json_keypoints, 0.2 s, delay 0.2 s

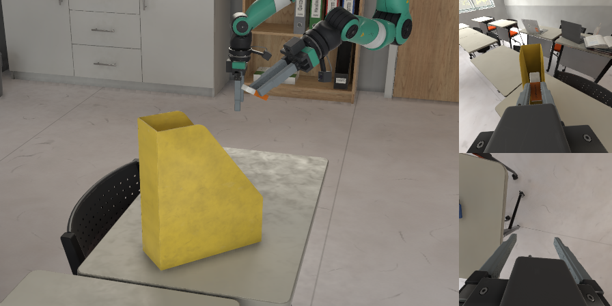R 383 -104 827, 0 0 -100, 0 -100 0, 80. L 279 491 1062, 70 53 -49, 61 -80 0, 21. Base. Camera 178 1893 1500, 11 -92 -39, -99 -12 1
{"right": {"points": [383.1, -103.6, 946.9, 383.2, -53.5, 827.0, 383.2, -153.5, 826.9]}, "left": {"points": [195.8, 427.4, 1120.3, 291.6, 474.6, 1062.1, 266.9, 507.1, 1062.0]}, "base": [0.0, 0.0, 0.000]}

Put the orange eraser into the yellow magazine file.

{"right": {"points": [383.4, -103.4, 947.0, 383.4, -53.4, 827.0, 383.4, -153.4, 827.0]}, "left": {"points": [194.8, 441.0, 1118.3, 284.6, 497.9, 1061.8, 272.4, 513.8, 1061.9]}, "base": [0.0, -0.1, 0.000]}
